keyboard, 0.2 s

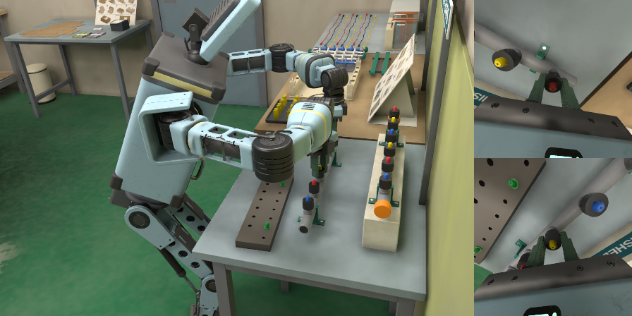R 197 753 1208, 0 100 0, 78 0 62, 30. L 281 754 1449, 0 100 0, 6 0 100, 29. Base. Camera 855, -4 49 87, 100 8 0

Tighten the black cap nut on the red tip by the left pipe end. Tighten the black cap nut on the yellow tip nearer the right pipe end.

R> e25 x8 L> e25 x8
